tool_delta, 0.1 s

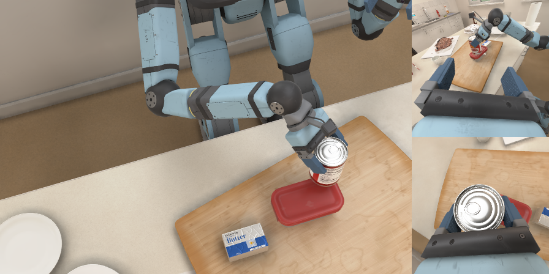R 208 1066 556, 58 65 -50, -66 0 -75, 74. L 374 948 887, -55 14 -82, -76 33 56, 94. Camera 2192, -6 86 50, 100 7 0

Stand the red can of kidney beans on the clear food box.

R496540504495500505490 L500500500
